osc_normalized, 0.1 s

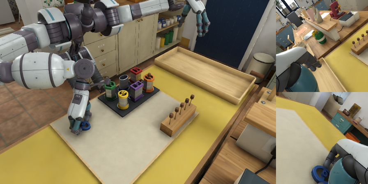R 675 -346 9, 2 -4 -100, 56 -83 4, 24, tips 24 26 133, 25 87 135, 9 55 93. L 673 323 295, 0 0 -100, -100 4 0, 119, tips 21 14 152, 30 -130 154, 6 -130 154. Camera 1202 -523 651, -56 52 -64, 66 75 4

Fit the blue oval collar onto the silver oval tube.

[0.000, 0.000, 0.000, 0.000, 0.000, 0.000, 0.67, 0.000, 0.000, 0.000, 0.000, 0.000, 0.000, 0.000, 0.000, 0.000, 0.000, 0.000, 0.000, 0.000, 0.000, 0.000, -1.00, 0.000, 0.000, 0.000, 0.000, 0.000, 0.000, 0.000, 0.000, 0.000]
